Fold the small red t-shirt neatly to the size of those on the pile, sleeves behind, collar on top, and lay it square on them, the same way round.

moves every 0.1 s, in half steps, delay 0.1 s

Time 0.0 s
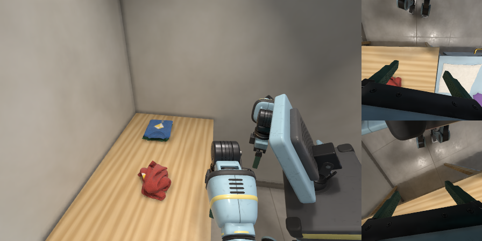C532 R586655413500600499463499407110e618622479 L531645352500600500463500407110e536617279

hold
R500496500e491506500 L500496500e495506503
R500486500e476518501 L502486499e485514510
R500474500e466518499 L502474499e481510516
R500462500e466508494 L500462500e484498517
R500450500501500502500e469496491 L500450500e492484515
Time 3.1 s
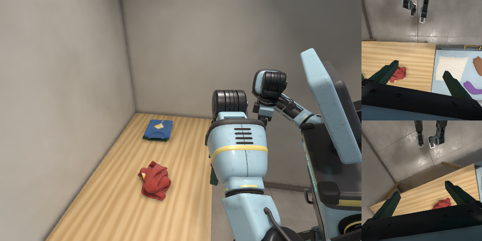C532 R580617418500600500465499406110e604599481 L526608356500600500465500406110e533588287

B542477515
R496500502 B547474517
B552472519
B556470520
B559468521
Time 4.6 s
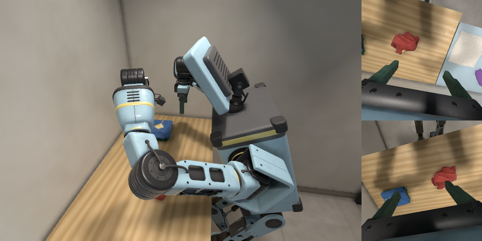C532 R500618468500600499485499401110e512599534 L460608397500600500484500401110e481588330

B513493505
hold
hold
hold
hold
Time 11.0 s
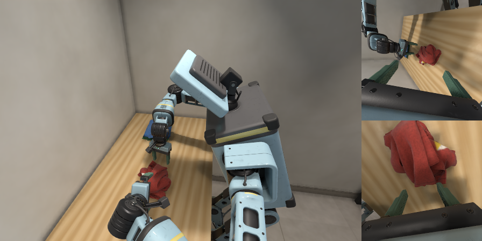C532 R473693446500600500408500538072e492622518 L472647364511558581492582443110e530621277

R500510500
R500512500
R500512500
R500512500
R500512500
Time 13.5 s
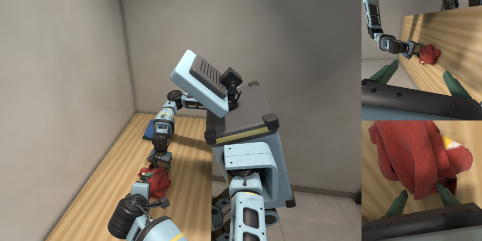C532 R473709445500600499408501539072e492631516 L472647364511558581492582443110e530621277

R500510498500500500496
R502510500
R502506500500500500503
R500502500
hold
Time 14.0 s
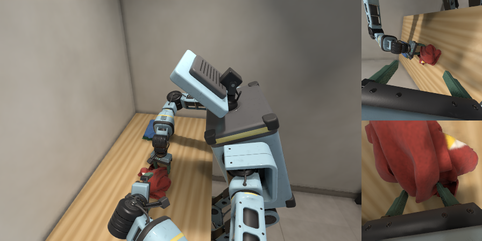C532 R473710445500600499408501539071e492631515 L472647364511558581492582443110e530621277

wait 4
R500500500500500500490
R500500500500500500490
R500500500500500500490
R500500500500500500490
R500500500500500500490
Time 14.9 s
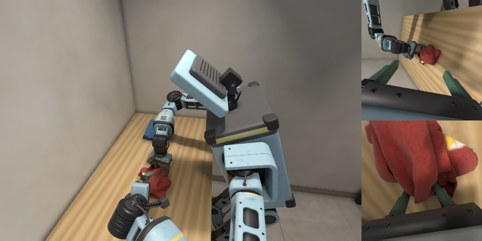C532 R473710445500600499408501539051e492631515 L472647364511558581492582443110e530621277

R500500500500500500490
R500500500500500500490
R500500500500500500490
R500500500500500500490
R500500500500500500490
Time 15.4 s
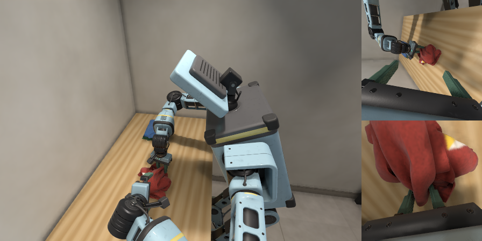C532 R473710445500600499408501539031e492631515 L472647364511558581492582443110e530621277

R500500500500500500490
R500500500500500500490
R500500500500500500490
R500500500500500500492
R500500500500500500494
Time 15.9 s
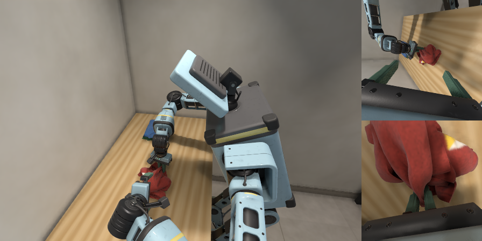C532 R473710445500600499408501539008e492631515 L472647364511558581492582443110e530621277

hold
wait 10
R498486498
R495470497
R493454493
R490442492
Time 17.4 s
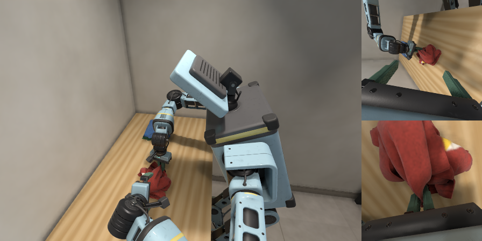C532 R472705444500600499408501539008e492628515 L472647364511558581492582443110e530621277

R488434490
R488434490
R488434490
R490434490
R490436492
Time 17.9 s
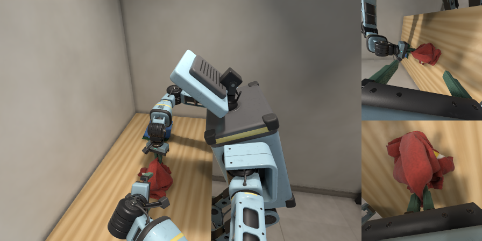C532 R469686441500600499408500539008e491619514 L472647364511558581492582443110e530621277

R488436492502500500500e498460488
R488434490e500456490
R488434490500498502500
R488436492
R487436494498498502500
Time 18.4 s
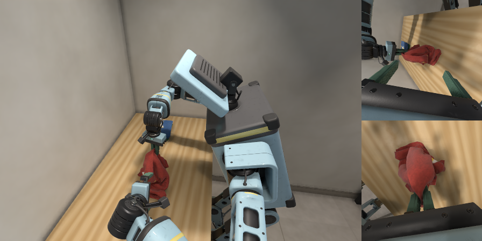C532 R466669439499600500408499539008e491609511 L472647364511558581492582443110e530621277

R485434497497496507500
R486436499497494509500
R486436500497494509500 L502500500
R484434501495492509500
R484434501496492511500
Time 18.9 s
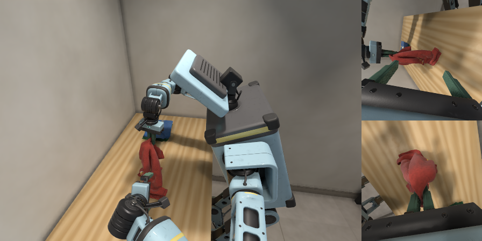C532 R462651438492600497406494534008e493601512 L472647364511558581492582443110e531621277

R482434503496492513500
R482436503494490513500
R482436503494490513500
R483434505495488515500
R483434505495488515500e519468513
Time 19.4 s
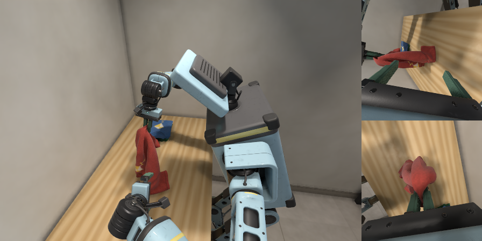C532 R457633439480598491405483525008e496594514 L472647364511558581492582443110e531621277

R483434505493488516500e517474513
R483434505493488516500e514480512
R481434505493490517500
R481436505495490515500
R483434505495488515500
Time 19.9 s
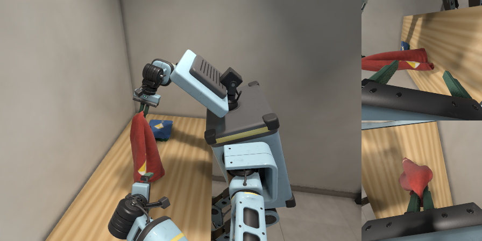C532 R452615441468593482406471517008e500588517 L472647364511558581492582443110e531621277

R485434505493488516500
R483432505493488516500
R483434505495488515500
R483434505495488517500
R483432505493490517500
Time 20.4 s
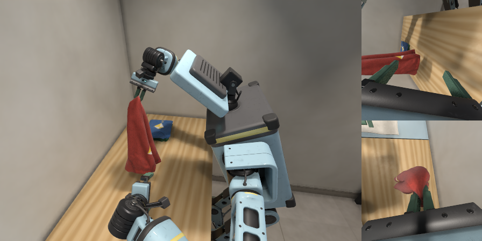C532 R447596442457586473410458508008e502583518 L472647364511558581492582443110e531621277

R483432505493490516500
R483434505493488516500
R483434505493488517500
R485436505495490515500
R489448504496492513500
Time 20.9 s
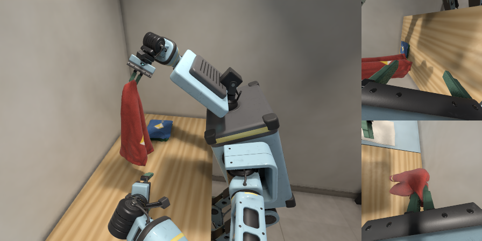C532 R443578444449577463416446503008e504580517 L472647364511558581492582443110e530621277

R492462501495492509500
R494480501497496505500
hold
R500498498500500502500
hold
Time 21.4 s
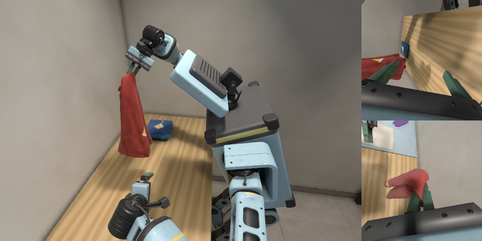C532 R441573444447574460418442501008e505579516 L472647364511558581492582443110e530621277

R500500500
hold
hold
hold
E501489
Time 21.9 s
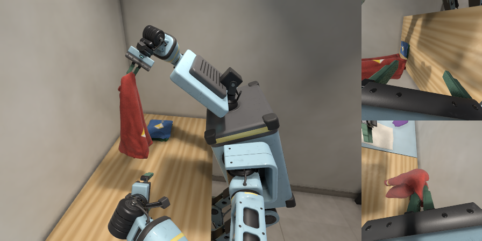C532 R441573444447574460419442501008e505579516 L472647364511558581492582443110e530621277

E503467
E505444
E506437
E505452
hold
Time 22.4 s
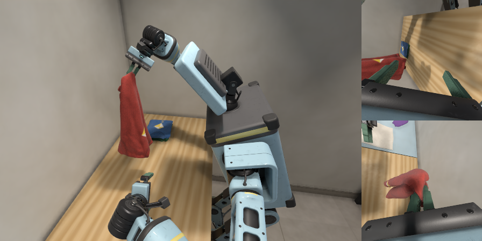C532 R441573444447574460419442501008e505579516 L472647364511558581492582443110e530621277

hold
hold
hold
hold
hold
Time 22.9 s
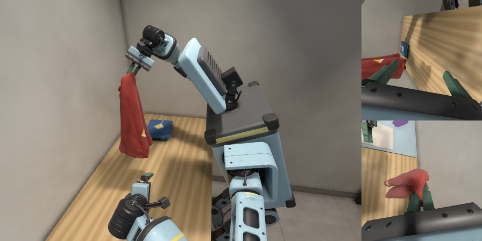C532 R441573444447574460419442501008e505579516 L472647364511558581492582443110e530621277

hold
hold
hold
hold
hold
hold
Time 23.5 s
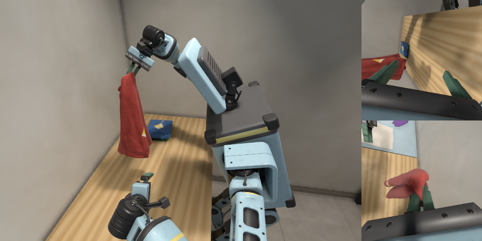C532 R441573444447574460419442501008e505579516 L472647364511558581492582443110e530621277

hold
hold
hold
hold
hold
hold
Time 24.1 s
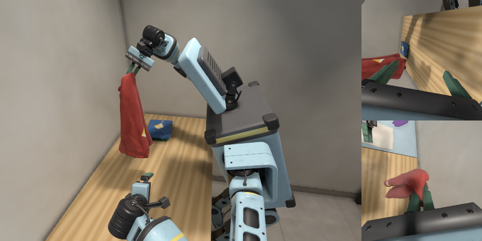C532 R441573444447574460419442501008e505579516 L472647364511558581492582443110e530621277

hold
hold
hold
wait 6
R502494500 L497502505503498491460
R502488500 L496502511506496483460
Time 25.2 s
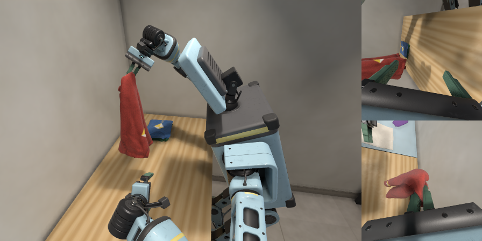C532 R441573444447574460419442501008e505579516 L472647364511557581492582443110e530621277

R500482500 L492504515508494474460
R500480500 L491504520512492470460
R502478500 L489504522511492466461
R504476499 L489504522511492466500
R502474500 L487504522511492466500
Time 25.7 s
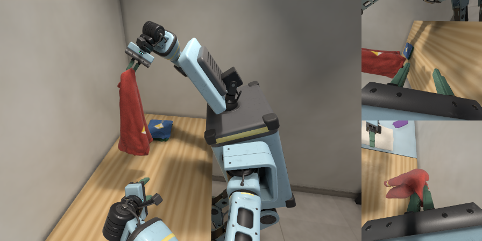C532 R442568444447574460419442501008e505576514 L469648369520546587519585451043e523624280

R502476500 L487502522511492466500
R502476500 L487502522511492466500
R502476500 L487504522511492466500
R502476500 L487504522511492466500e481508509
R502478500 L487502522511492466500e481504509
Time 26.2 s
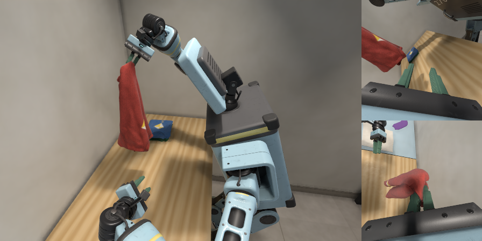C532 R442561444447574460419442501008e507572510 L466649375526528592549579462040e516628283

R502476500 L487502520511492466500e479510511
R502476500 L487504520511492466500
R502476500 L487502520511492466500
R502476500 L485502520511492466500
R502476500 L485502522511492466500
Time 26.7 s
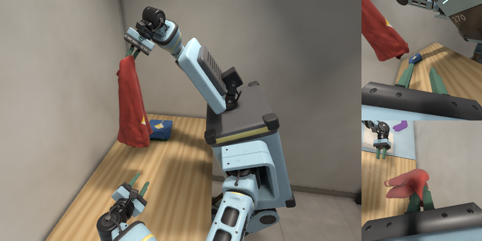C532 R443555444447574460419442501008e508568506 L462649381525510596574562474040e511631285

R502476500 L485504522511492466500
R502476500 L485504520511490466500
R502476500 L485504520511492466500
R502478500 L485502520511492466500
R502478500 L485502520511492466500
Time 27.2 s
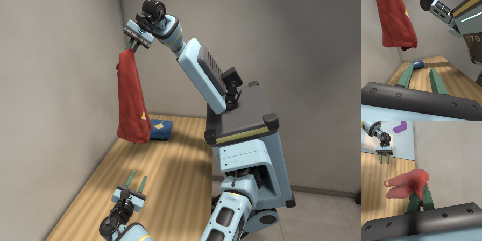C532 R443548444447574460419442501008e510565501 L458650387519492598592536485040e508636288

R500478500 L485502520511496466500
R500480500 L485502520513498466500
R502482500 L485498522513502466500e480514517
R502484500 L487496524513506468500e477512520
R500486500 L489494524514510470500
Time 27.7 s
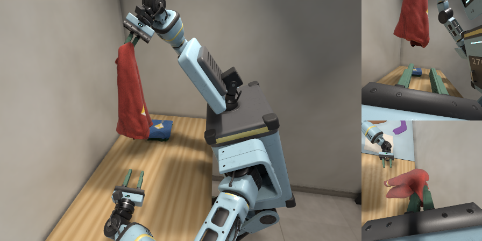C532 R444543444446574460419442501008e512561496 L454650392513476596599506489040e503641292

R500490500 L493496521512512472500
L496496513508508483500
R500498500
hold
L500500500500500500500
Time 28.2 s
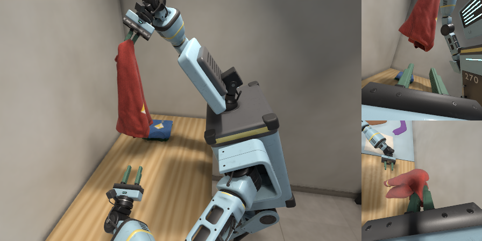C532 R444541444446574460419442501008e512560494 L452649396514467593598491482040e500643296

hold
hold
R500498500 L497496509506508489500
R500496500 L496492517513518478500
L495490521516522473500
L495488521517524475500
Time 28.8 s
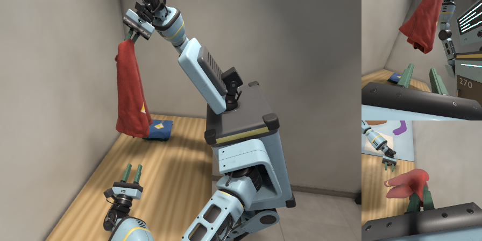C532 R444541444446574460419442501008e512560493 L451647399519458588593480470040e496647301

L497486519515524478500
L497486519515524478500
L497488519517524477500
L497488519517524477500e474516542
L495488519515524478500
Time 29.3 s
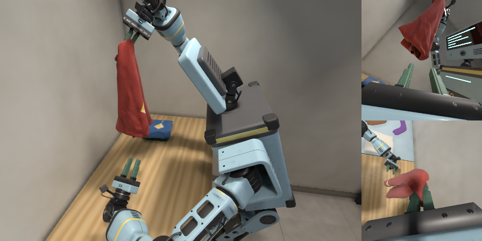C532 R444541444446574460419442501008e512560493 L450644404528440575577468446040e489652312

L495488519515524478500
L496488517517524477500
L494488517517524477500
L492488517517524477500
L492488517515524478500
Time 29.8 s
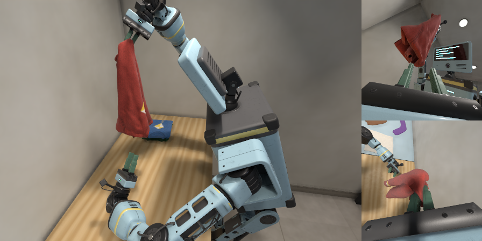C532 R444541444446574460419442501008e512560493 L449641408529424558555463425040e484657324

L494488517515524478500
L494488517517524475500
L492488517517524475500e492512542
L490490518515524478500
L490490518515524478500
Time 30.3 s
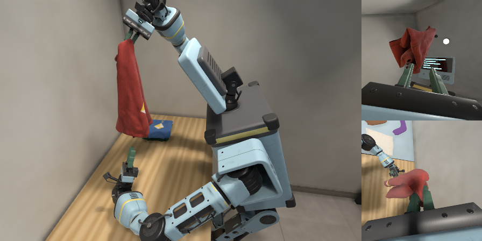C532 R444541444446574460419442501008e513560493 L446637413523411540527467410040e481661335

L492490517517524477500
L490488518517524477500
L490490518515524478500
L490492516515524476500
L490492516515522478500
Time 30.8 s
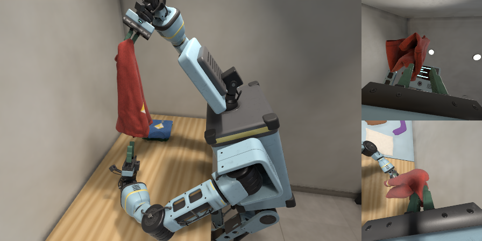C532 R444541444446574460419442501008e512560493 L444635417510403522499478403040e481666345

L492492515513518482500
L494494511510514486500
hold
hold
hold
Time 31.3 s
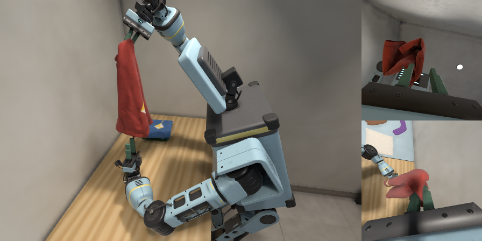C532 R444541444446574460419442501008e512560493 L442634419502401514487486402040e482667349

hold
hold
L502500500
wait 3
L501494504500500498507e494492499
L501486506
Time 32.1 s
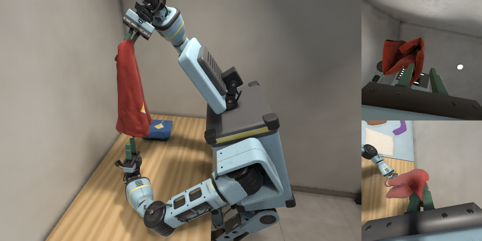C532 R444541444446574460419442501008e512560493 L443634419502401514487486402040e482667349

L499476508500502500500
L499472510
L501468510
L501466506
L498466502
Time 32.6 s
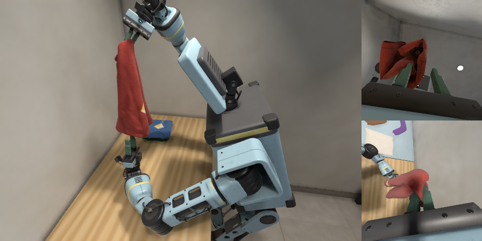C532 R444541444446574460419442501008e512560493 L443627422502401514486486402047e480664348

L498468500
L500474500
L500480500
L500490500
hold
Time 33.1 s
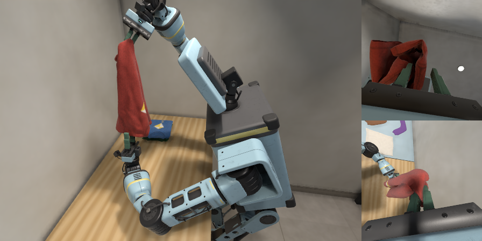C532 R444541444446574460419442501008e512560493 L443620422502401514486486402047e479662347

L500500500
hold
hold
hold
hold
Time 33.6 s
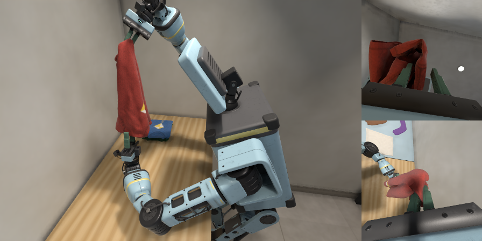C532 R444541444446574460419442501008e512560493 L443619422502401514486486402047e479662347

hold
L500500500498500500460
L500500500498500500460
L500500500500500500460
L500500500500500500470
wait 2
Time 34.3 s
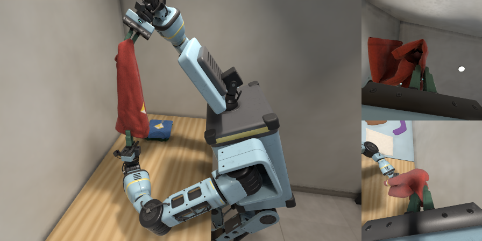C532 R444541444446574460419442501008e512560493 L443619422502401515486485402003e479662347

hold
hold
hold
hold
hold
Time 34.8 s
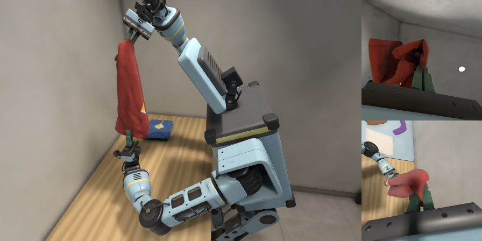C532 R444541444446574460419442501008e512560493 L443619422502401515486485402003e479662347

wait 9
R500500502
R503508510498498500500 L500498500494500501500
R505520521498498498500 L500496502488500502500e494482477
R507532535496498499500 L498494502478500503500
R510538543494498499500 L498492502472500504500
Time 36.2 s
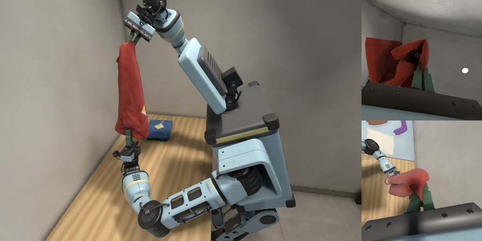C532 R445545448447574458418442501008e511564502 L443619422503403524486476404003e478659342

R511542549493498497500e500538583 L498492500470498504500
R513544549493496497500e504538578 L498492500470500504500
R513544549493496497500 L498492500468500505500
R511546549493496497500 L498494500468500505500
R511544547494496499500 L498492500470500504500
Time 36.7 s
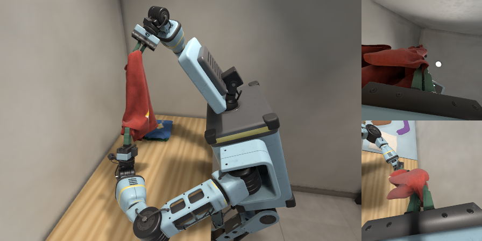C532 R448557461450572452417444503008e511575523 L442616423506414550488449415003e478650329

R511546545494498499500 L498490500470500504500
R512546543493498497500 L498490500468500505500
R510546539495496497500 L498490500468500505500e501450464
R509548535495496497500 L498488502470500504500e501446467
R509550531495498497500 L496486503470500504500
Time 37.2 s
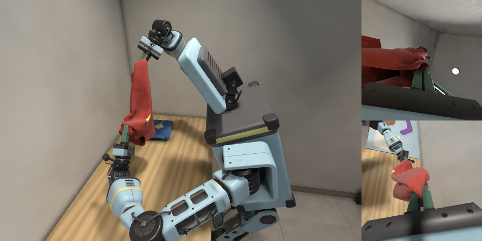C532 R451570472453571447416446503008e515588537 L442614423510432573491427432003e479638319

R508550529493498497500 L496484503470500504500
R508552525 L496486503468500505500
R507552523496498499500 L497484505468500505500
R507552523495498497500 L497482505470500504500
R507552523495496497500e525536531 L496482503470500504500
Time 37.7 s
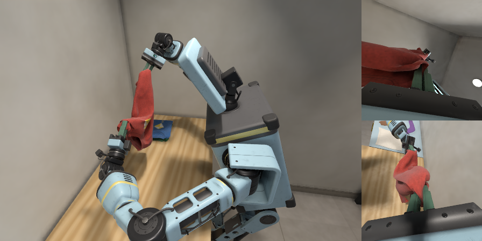C532 R453585479455569444414448505008e520599547 L441609424512456589494410456003e480624314

R507552521495496497500e526532528 L496482503470500504500
R507552521495498497500 L496482503468500505500
R505554521495498497500 L496484503468500505500
R507552519495498497500 L496482503470500504500
R506552515495498497500 L497482505470500502500
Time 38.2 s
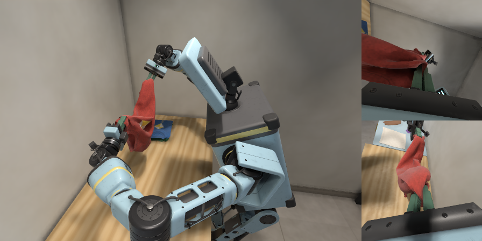C532 R455599485459568440413451505008e527608554 L440605425514483598498401483003e483607312

R503550510496498499500 L499480506470500504500
R503550506496498499500 L499480506470500504500e513428516
R502550502496498499500 L497480509468500505500
R502548498498498498500 L498478510468500505500
R501546492498498498500 L498476514470500504500
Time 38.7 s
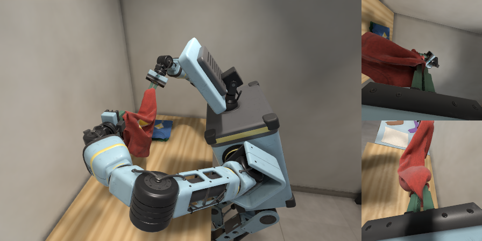C532 R456613486461567437412453505008e531616558 L440600427514512598502401512003e486589317

R498548486e509512505 L498476514470500504500
R498548484498500498500 L498476514468500505500e512448537
R500546484497498496500 L498476514468498505500e509458535
R500548484497498496500 L498476514470498504500e508460539
R497546482 L500476512470500504500e506462544
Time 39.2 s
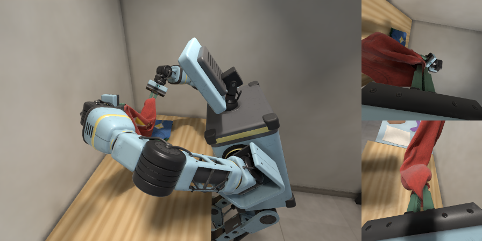C532 R455626482463566435411455505008e533620559 L439594431512540591506408540003e488575327

R497546482496500501500 L500476512470500502500e505466548
R497546482496498499500 L498474514470500502500e504470552
R500546484 L498476514470500504500e502474554
R500544484498498498500 L498476512470500504500e500480557
R498538486 L499482510476500504500e499486549
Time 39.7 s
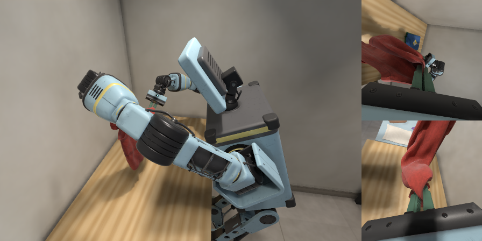C532 R455639477464565433410456505008e533625558 L439587435510564576509423564003e489568342

R499526490 L501486508482500503500e499490536
L500492502
R500504498
L500500498500500500500
R500500500 L500500500
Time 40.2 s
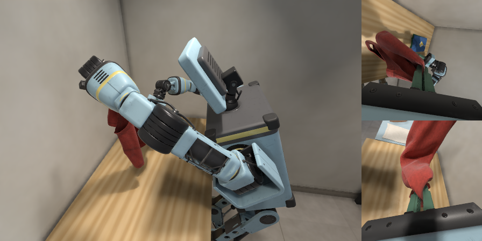C532 R455642476465565432410456505008e533627558 L439585435509570571509429570003e489566346

hold
hold
hold
hold
R500500500500500500540
